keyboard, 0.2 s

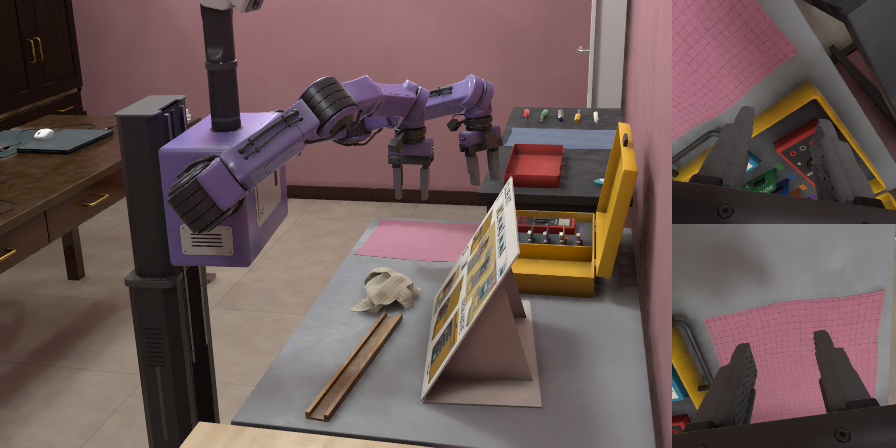R 145 594 1935, 0 100 0, -96 0 27, 48. L 340 622 2131, 11 99 -8, 89 -6 46, 48. Base. Camera 756, -1 32 95, 100 4 0

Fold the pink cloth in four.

L> a23 r6 w13 i1 e8 j1
